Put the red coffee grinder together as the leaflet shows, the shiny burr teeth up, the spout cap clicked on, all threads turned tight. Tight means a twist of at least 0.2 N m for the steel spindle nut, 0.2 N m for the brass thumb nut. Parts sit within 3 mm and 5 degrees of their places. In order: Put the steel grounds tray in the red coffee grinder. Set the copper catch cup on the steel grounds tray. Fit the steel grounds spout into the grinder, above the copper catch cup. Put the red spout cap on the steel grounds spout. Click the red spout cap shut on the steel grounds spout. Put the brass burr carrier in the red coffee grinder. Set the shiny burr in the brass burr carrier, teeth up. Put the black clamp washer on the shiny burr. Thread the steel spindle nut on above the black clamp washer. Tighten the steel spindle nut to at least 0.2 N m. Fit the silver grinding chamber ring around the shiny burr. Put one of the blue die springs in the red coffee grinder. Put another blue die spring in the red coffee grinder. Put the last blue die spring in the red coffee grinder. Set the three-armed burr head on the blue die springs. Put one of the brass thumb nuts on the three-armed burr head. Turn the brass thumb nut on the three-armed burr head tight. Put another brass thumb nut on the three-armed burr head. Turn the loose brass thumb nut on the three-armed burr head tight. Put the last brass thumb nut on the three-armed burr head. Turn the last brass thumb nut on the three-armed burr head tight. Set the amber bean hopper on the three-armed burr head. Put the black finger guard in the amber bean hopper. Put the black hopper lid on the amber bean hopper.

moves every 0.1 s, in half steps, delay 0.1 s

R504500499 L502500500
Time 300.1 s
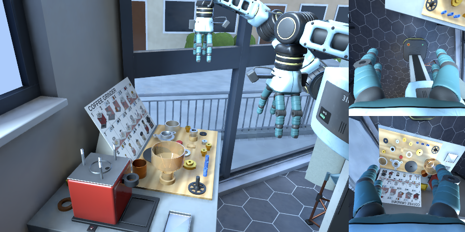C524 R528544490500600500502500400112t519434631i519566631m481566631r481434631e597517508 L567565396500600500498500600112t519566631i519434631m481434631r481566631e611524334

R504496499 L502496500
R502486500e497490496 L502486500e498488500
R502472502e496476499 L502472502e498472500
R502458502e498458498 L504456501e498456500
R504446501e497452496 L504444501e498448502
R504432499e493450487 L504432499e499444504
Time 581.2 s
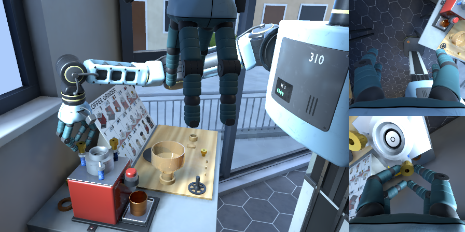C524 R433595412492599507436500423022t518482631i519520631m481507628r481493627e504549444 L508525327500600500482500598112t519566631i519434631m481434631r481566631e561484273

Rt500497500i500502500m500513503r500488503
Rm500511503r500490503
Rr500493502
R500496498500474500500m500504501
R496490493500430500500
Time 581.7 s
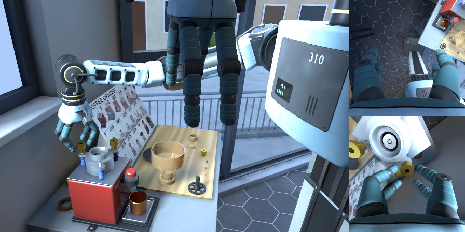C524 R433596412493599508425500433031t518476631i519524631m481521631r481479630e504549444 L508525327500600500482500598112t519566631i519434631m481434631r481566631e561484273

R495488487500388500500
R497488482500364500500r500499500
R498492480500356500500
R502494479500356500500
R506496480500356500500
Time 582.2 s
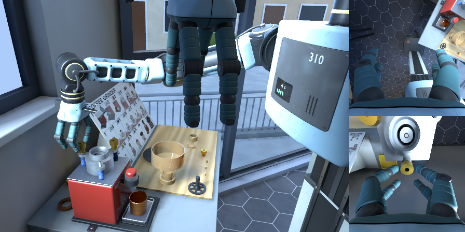C524 R432594410490599502479500402031t518476631i519524631m481523631r481477631e504547446 L508525327500600500482500598112t519566631i519434631m481434631r481566631e561484273

R511498482498356500500
R515498485498354500500
R518498486500354500500
R520498490500354500500
R523498493500356500500
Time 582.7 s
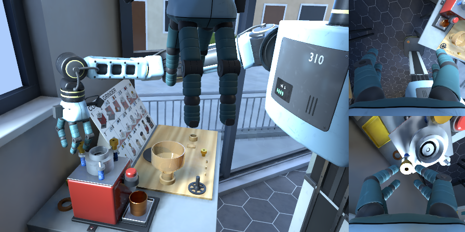C524 R434594405494599492582500443031t518476631i519524631m481523631r481477631e504545448 L508525327500600500482500598112t519566631i519434631m481434631r481566631e561484273

R524498497500356500500
R523498504500356500500
R522500508500354500500e498494488
R521498512500354500500
R519498515500354500500
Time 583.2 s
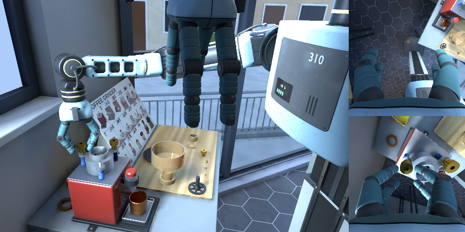C524 R438594405504599491594500533031t518476631i519524631m481523631r481477631e503543447 L508525327500600500482500598112t519566631i519434631m481434631r481566631e561484273

R516498517500356500500
R512498520500356500500
R506498521500354500500
R502498522500354500500
R498498521500354500500
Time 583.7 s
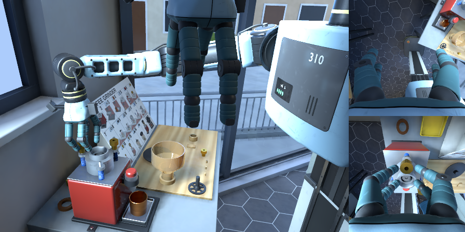C524 R441594409510600500506500600031t518476631i519524631m481523631r481477631e502541447 L508525327500600500482500598112t519566631i519434631m481434631r481566631e561484273

R494498520500356500500
R489498518500356500500
R487500515500356500500
R486502511500354500500
R483502505500354500500t500505500i500495500m500495500r500505500
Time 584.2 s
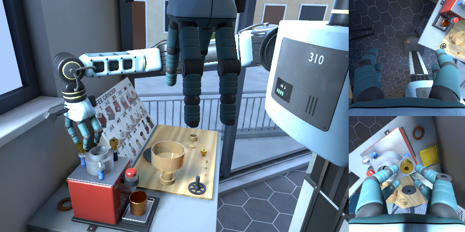C524 R439594412506600508422500563031t518476631i519524631m481523631r481477631e502538447 L508525327500600500482500598112t519566631i519434631m481434631r481566631e561484273

R482504502502354500500
R485504499500380500500t500505500i500495500m500495500
R492502500500426500500t500505500i500495500m500495500r500505500
Rt500505499i500492498m500492498r500508498
Rt500517493i500474488m500476489r500524489
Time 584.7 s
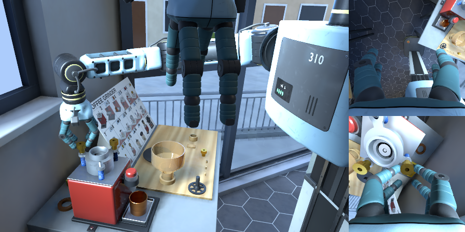C524 R435595413497599510405500469023t518481631i519520631m481518631r481481631e502537449 L508525327500600500482500598112t519566631i519434631m481434631r481566631e561484273

Rt500526486i500460475m500464477r500536477
Ri500462476m500472481r500528481
R504498501500508500500t500521490i500468482m500482489r500518489
R511498502500546500500t500519491i500469483m500484490r500516490
R517498503500590500500t500518491i500470484r500516491
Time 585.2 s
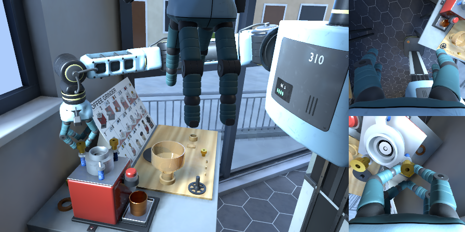C524 R434595413496599509407500462018t518484630i519518631m481505626r481495626e502537449 L508525327500600500482500598112t519566631i519434631m481434631r481566631e561484273

R520498500500624500500t501518492m500485491r500515491e499512484
R522498498500640500500
R523498493500644500500t500519491i500469483m500483490r500517490
R520498490500644500500
R518498486500644500500t500520491i500468483m500482489r500518489
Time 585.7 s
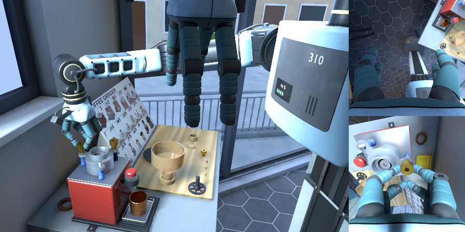C524 R438595413504599509409500542018t519483630i519517630m481505626r481495626e502539447 L508525327500600500482500598112t519566631i519434631m481434631r481566631e561484273

R515498485500644500500
R511498482500644500500
R506498480500644500500
R502498481500644500500
R498498482500644500500
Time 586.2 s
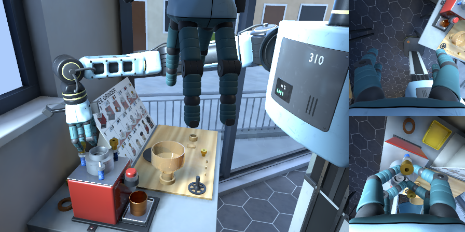C524 R441595409510599501491500600018t518483630i519517630m481505626r481495626e502541446 L508525327500600500482500598112t519566631i519434631m481434631r481566631e561484273

R495498483500644500500
R491498485500644500500e503516495
R487498488500644500500
R484498493500644500500
R483498497500644500500
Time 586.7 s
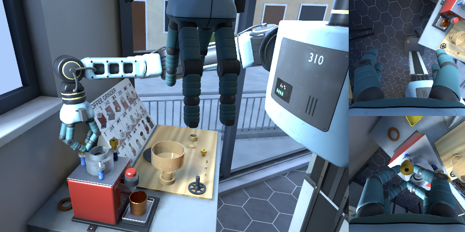C524 R439595405506599492582500557018t518483630i519517630m481505626r481495626e503543446 L508525326500600500482500598112t519566631i519434631m481434631r481566631e561484273

R484498501500644500500
R483498505500642502500
R485498509500642502500
R486498513500644500500
R489498516500644500500
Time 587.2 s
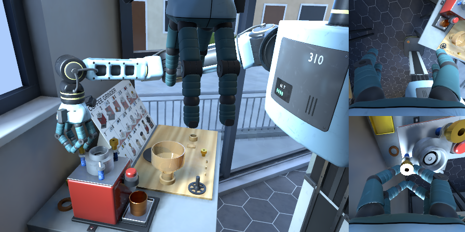C524 R434595405496599491591500458018t518483630i519517630m481505626r481495626e504546447 L508525327500600500482500598112t519566631i519434631m481434631r481566631e561484273

R494498520500644500500
R496498521500644500500e502512487
R500498522500644500500
R504498522500644500500t500516493i500475488m500486492r500514492
R510498520502644500500t500505498i500491497m500495498r500505498
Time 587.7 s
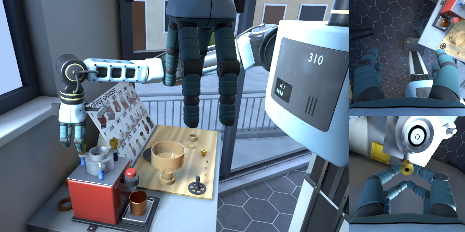C524 R431595409490599499508499400018t518483630i519517631m481505626r481495626e504548446 L508525327500600500482500598112t519566631i519434631m481434631r481566631e561484273

R512498518500636500500t500499500i500501500m500501500r500499500
R511498512500596500500t500497500i500503500m500503500r500497500
R507498507500552500500t500495500i500504500m500505500r500495500
hold
Rt500499500m500508501r500493501
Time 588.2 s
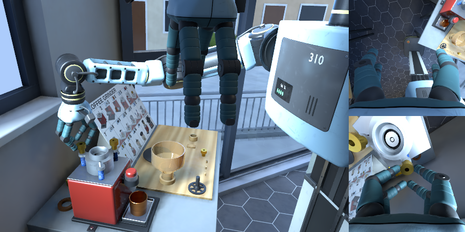C524 R433595412493600506432500427025t518480630i519521631m481508627r481491627e504549444 L508525327500600500482500598112t519566631i519434631m481434631r481566631e561484273

Rt500500501m500510503r500491503
Rt500499501i500501500m500510503r500490503
R502498498500474500500m500508503r500492503
R498496492500430500500
R495494487500390502500m500503501r500497501
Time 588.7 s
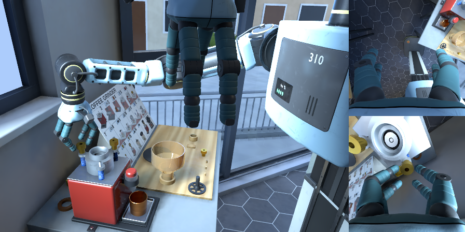C524 R433595412493600507432500426030t518477631i519523631m481520630r481480630e504549444 L508525327500600500482500598112t519566631i519434631m481434631r481566631e561484273

R497492482500366502500
R500492480500358500500
R504494481500356500500m500501500r500499500
R508498480500356500500
R511498482500356500500
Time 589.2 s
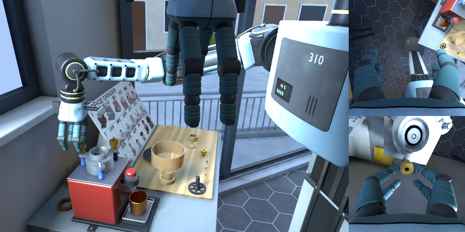C524 R432594409490599500506500400030t518477631i519523631m481523631r481477631e504547447 L508525327500600500482500598112t519566631i519434631m481434631r481566631e561484273

R515498485500358500500
R518498488500358500500
R521498492498358500500
R524498495498356500500
R524498499500356500500
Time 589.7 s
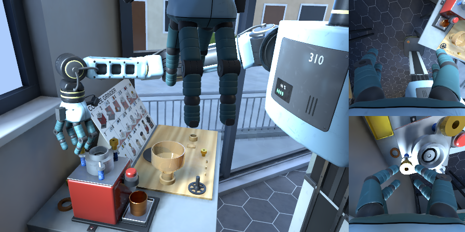C524 R435594405497600491594500465030t518477631i519523631m481524631r481477631e503545448 L508525327500600500482500598112t519566631i519434631m481434631r481566631e561484273

R523498504500356500500e495494487
R522498508500356500500
R520498510500356500500
R517498515500356500500
R514498518500358500500
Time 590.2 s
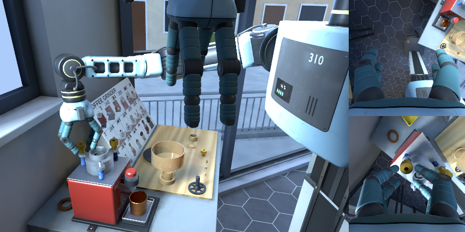C524 R439594405507599492577500564030t518477631i519523631m481524631r481477631e503543447 L508525327500600500482500598112t519566631i519434631m481434631r481566631e561484273

R510498520500358500500
R506498521500356500500
R502498522500356500500
R498500521500356500500
R494498520500358500500
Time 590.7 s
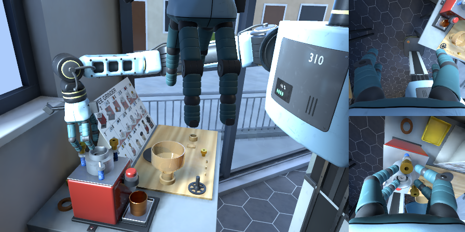C524 R440594410510599502482500598030t518477631i519523631m481524631r481477631e502540446 L508525327500600500482500598112t519566631i519434631m481434631r481566631e561484273

R491498516500358500500
R489500514500356500500
R486502511500356500500
R483502505500356500500t501505500i500495500m500495500r500504500
R482504502500356500500
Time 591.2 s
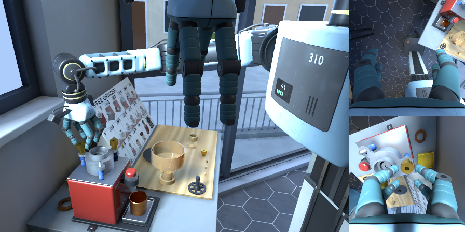C524 R438594413503599510406500534030t518477631i519523631m481524631r481477631e502538448 L508525327500600500482500598112t519566631i519434631m481434631r481566631e561484273

R485504499500382500500t500505500m500495500r500504500
R492502500500426500500t500505500i500495500m500495500r500504500
Rt500501500i500501500r500504500
Rt500506498i500491497m500493498r500507498
Rt500517492i500474488m500477489r500523489
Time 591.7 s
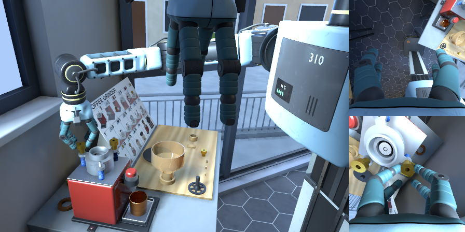C524 R434595413496599509408500462022t519482632i519520631m481517631r481482631e502537449 L508525327500600500482500598112t519566631i519434631m481434631r481566631e561484273

Rt500526486i500461477m500466478r500534479
R504498501500508500500t500524488i500464480m500474483r500525484
R509498502500548500500t500521490i500467482m500482489r500518489
R516498501500592500500i500468483m500483490r500517490
R520498500500626500500t500520491i500469484m500484490r500516491
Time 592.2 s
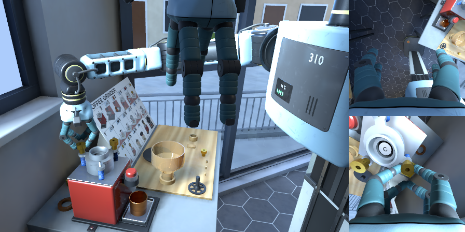C524 R435595413497599510405500468018t519484630i519518631m481505626r481494626e502537449 L508525327500600500482500598112t519566631i519434631m481434631r481566631e561484273

R522498498500640500500t500519491e499512484
R521498494500642500500i500470485m500484491r500515492e501514485
R520498490500644500500m500485491
R518498486502644500500i500471485
R515498485500644500500
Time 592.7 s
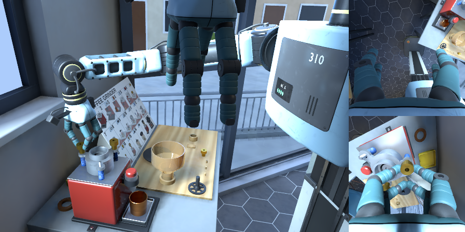C524 R439595412506599508420500560018t519484630i519518631m481505626r481494626e502539447 L508525327500600500482500598112t519566631i519434631m481434631r481566631e561483273

R511498482500644500500
R507498482500644500500
R502498481500644500500
R498498482500644500500
R495498483500644500500
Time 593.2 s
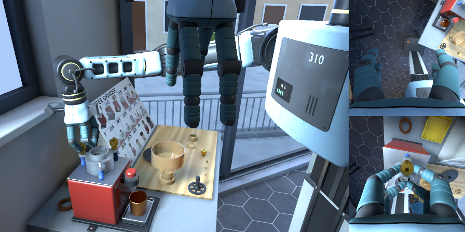C524 R440595408510599499512500599018t519484630i519518630m481505626r481494626e502541446 L508525326500600500482500598112t519566631i519434631m481434631r481566631e561483273

R491498485500644500500
R488498490500644500500
R486498493500644500500e504516497
R485498497500644500500
R484498501500644500500
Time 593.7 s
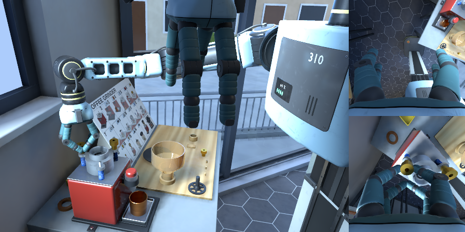C524 R438595405505599491592499539018t519483630i519518630m481505626r481494626e503543447 L508525326500600500482500598112t519566631i519434631m481434631r481566631e561483273

R485498505500644502500
R485498509500644502500
R488498513500644500500
R489498516500644500500
R493498518500644500500
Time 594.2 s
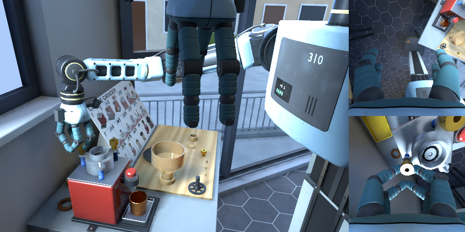C524 R433595405494599492580500440018t519483630i519518630m481505626r481494626e504546447 L508525327500600500482500598112t519566631i519434631m481434631r481566631e561483273

R498498521500644500500
R502498520500644500500
R504498522500644500500t500515494i500477489m500488493r500512493e500510482
R510498520502644500500t500505498i500492497m500496498r500504498
R512498518502636500500t500499500i500501500m500501500r500499500
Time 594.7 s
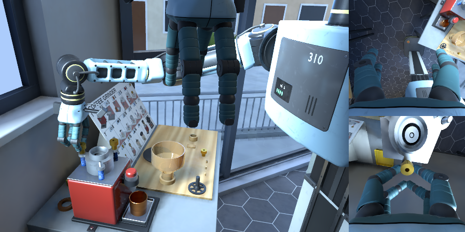C524 R431595409490599500497499400018t519484630i519518631m481505626r481494626e504548447 L508525327500600500482500598112t519566631i519434631m481434631r481566631e561483273

R511498512500596500500t500497500i500503500m500503500r500497500
R507498507500552500500t500495500i500504500m500505500r500495500
Rt500494500i500505500m500511502r500490502
Rt500496500i500503500m500512503r500488503
Ri500501500m500511503r500490503
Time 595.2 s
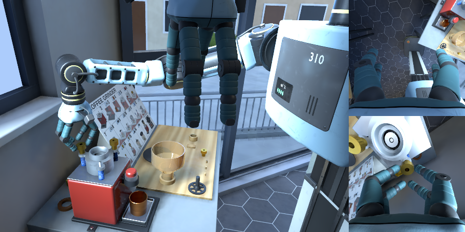C524 R433595412493599507430500428028t519478630i519523631m481511627r481488627e504549444 L508525327500600500482500598112t519566631i519434631m481434631r481566631e561483273

Rt500500501m500507503r500493503
R502498498500474500500m500505502r500496502
R498496492500430500500r500497501
R495494487500390500500
R497492482500366502500
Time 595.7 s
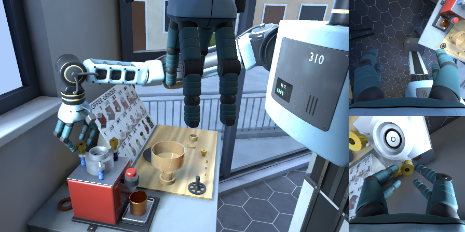C524 R433595412492600506436500423031t519476631i519524631m481522631r481478631e504549445 L508525327500600500482500598112t519566631i519434631m481434631r481566631e561483273

R500492480500358502500
R502494479500356500500
R506496480500356500500
R511498482500358500500
R515498485498358500500
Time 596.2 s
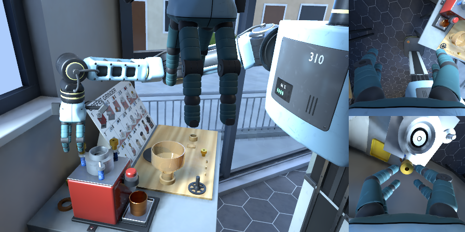C524 R432594407491600496537500407031t519476631i519524631m481523631r481477631e504546447 L508525327500600500482500598112t519566631i519434631m481434631r481566631e561483273

R520498488500358500500
R523498491500356500500
R524498495500356500500
R522498500500356500500
R523498504500356500500e496494489
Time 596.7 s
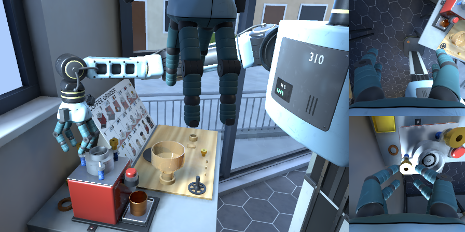C524 R435594405498600490597500475031t519476631i519524631m481523631r481477631e503544448 L508525327500600500482500598112t519566631i519434631m481434631r481566631e561483273

R522500508500356500500
R521500512500356500500
R517498515500358500500
R514498518500358500500
R510498520500358500500
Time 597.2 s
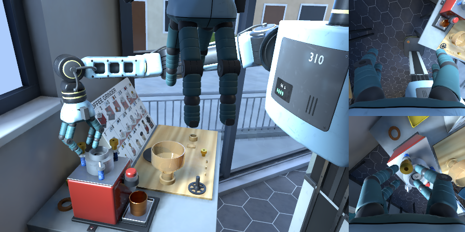C524 R440594406508600494562500579031t519476631i519524631m481523631r481477631e503543447 L508525327500600500482500598112t519566631i519434631m481434631r481566631e561483273

R506498521500356500500
R502498522500356500500
R498498521500356500500
R494498520500356500500
R491498516500356500500
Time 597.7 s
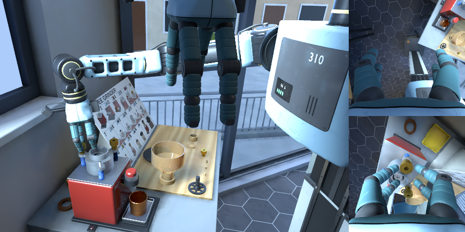C524 R440594411509599504462500593031t519476631i519524631m481523631r481477631e502540447 L508525327500600500482500598112t519566631i519434631m481434631r481566631e561483273

R488500513502356500500
R485502509502358500500
R483502505500358500500t500506500i500496500m500495500r500505500
R482504502500356500500
R486504501500382500500t500506500i500496500m500495500
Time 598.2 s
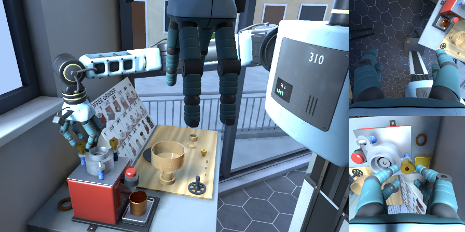C524 R437595413501599510401500514029t519478631i519523631m481522631r481477631e502538448 L508525327500600500482500598112t519566631i519434631m481434631r481566631e561483273

R492502500500426500500t500504500i500496500m500495500r500505500
Rt500501499i500496500
Rt500512495i500484494m500484494r500516494
Rt500522489i500469484m500471484r500529484
Rt500526487i500464480m500469480r500531481
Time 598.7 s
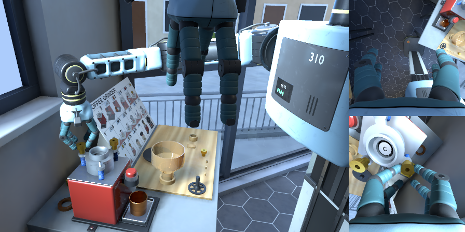C524 R434595413496599509408500461022t519482631i519520631m481515631r481484631e502537449 L508525327500600500482500598112t519566631i519434631m481434631r481566631e561484273

R504498501500508500500t500522490i500469484m500481488r500518489
R509498502500546500500t500521491i500471485m500483490r500516490
R515498503500592500500t500520491m500484490r500516491e499510486
R520498500500626500500t500519491i500472486m500485491r500515491
R522498498500640500500t500519492i500473487r500514492
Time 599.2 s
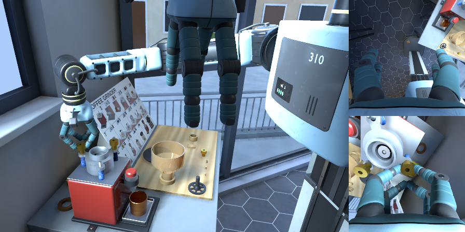C524 R435595413498599510402500482018t519484630i519518630m481505627r481495626e502538448 L508525327500600500482500598112t519566631i519434631m481434631r481566631e561484273

R521498494500642500500
R520498490500644500500
R518498486500644500500i500474487m500486492
R515498485500644500500
R511498484500644500500
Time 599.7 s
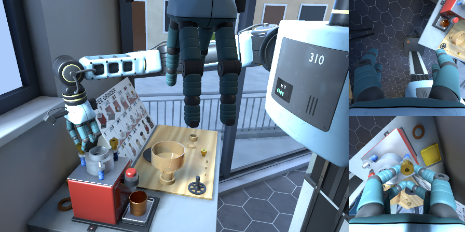C524 R439595412508599507434500575018t519484630i519518630m481505627r481494626e502540446 L508525327500600500482500598112t519566631i519434631m481434631r481566631e561484273

R507498482500644500500t500518492r500513492
R502498481500644500500i500474488r500513493
R498498482500644500500
R495498485500644500500i500474487e503516495
R491498485500644500500
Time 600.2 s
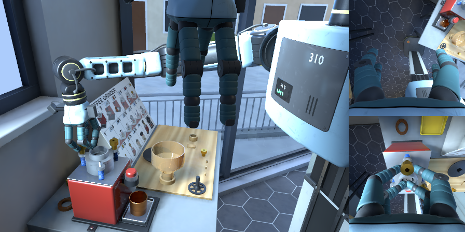C524 R440595407510599497532500595018t519484630i519518630m481505627r481494627e502542446 L508525326500600500482500598112t519566631i519434631m481434631r481566631e561484273

R487498488500644500500
R486498493500644500500
R485498497500644500500
R484498501500644500500
R485498505500644500500
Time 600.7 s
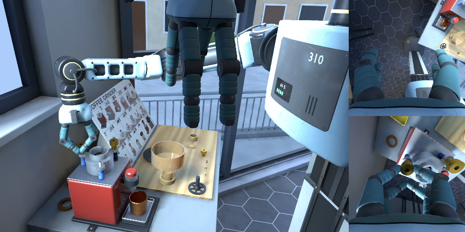C524 R437596404502599490598500519018t518484630i519518630m481505627r481494627e503544447 L508525327500600500482500598112t519566631i519434631m481434631r481566631e561483273

R485498509500644500500
R488498513500644502500
R491498514500644500500
R493496518500644500500
R496498519500644500500e501512485
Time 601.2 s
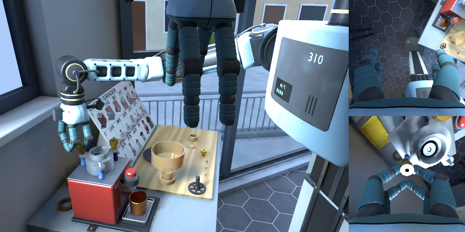C524 R432596406492599493565500424018t518484630i519518630m481505627r481494627e504546448 L508525327500600500482500598112t519566631i519434631m481434631r481566631e561483273

R500498520500644500500
R504498522500644500500t500514494i500479491m500489494r500511494
R510496520500644500500t500505498i500493497m500496498r500504498
R512498518502636500500t500499500i500501500m500501500r500499500
R511498512502596500500t500497500i500503500m500503500r500497500
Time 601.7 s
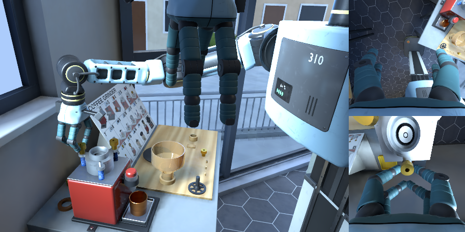C524 R432596411490599503467499406019t518483630i519519630m481505627r481494627e504549446 L508525327500600500482500598112t519566631i519434631m481434631r481566631e561484273

R507498507500552500500t500495500i500504500m500505500r500495500
Rt500494500i500506500m500511502r500489502
Rt500496500i500503500m500512503r500488503
Ri500500501m500511503r500490503
Rm500507502r500493502
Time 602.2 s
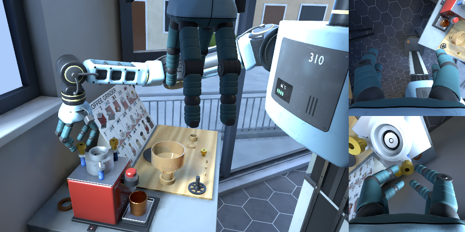C524 R433595412493599507430500428032t518477631i519525631m481515629r481484628e504549445 L508525327500600500482500598112t519566631i519434631m481434631r481566631e561484273

R501498496500474500500m500505501
R496496491500426500500m500503501r500497501
R495492485500382500500
R497492482500358500500
R500492480500352502500
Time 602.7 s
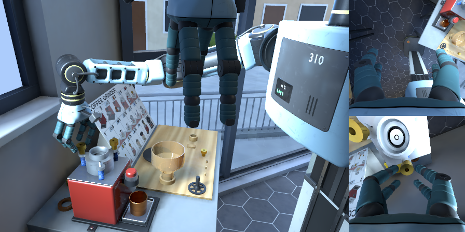C524 R432595411491600504458500409031t518476631i519523631m481523631r481477631e504548445 L508525327500600500482500598112t519566631i519434631m481434631r481566631e561484273

R504496481500350502500
R510498480500348500500
R515498481500348500500
R517498484500348500500
R520498490500350500500
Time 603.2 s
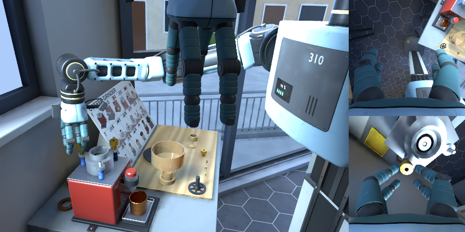C524 R433595406492599494562500421031t518476631i519523631m481523631r481477631e504546447 L508525327500600500482500598112t519566631i519434631m481434631r481566631e561484273

R523498493500350500500
R524498497500348500500
R525498501500348500500
R524498506500348500500e495492487
R523498512500348500500e493492487
